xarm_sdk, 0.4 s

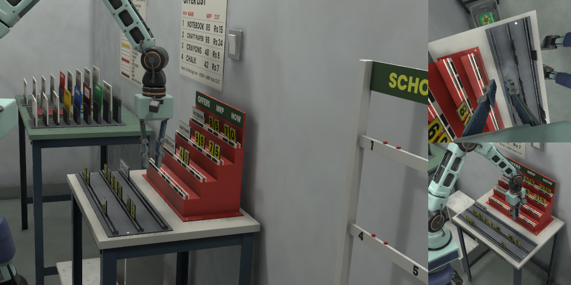R 493 42 132, 0 0 -100, -96 -29 0, 21. Base. Camera 509 -1495 572, 10 97 -24, 99 -9 5
arm.set_servo_cartesian([493.3, 42.1, 131.5, -180.0, -0.2, -73.0])
arm.set_gripper_position(129)
base.move(0.0, 0.0, 0.0)

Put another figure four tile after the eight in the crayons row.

arm.set_servo_cartesian([438.7, -3.4, 84.0, -180.3, -0.2, -73.0])
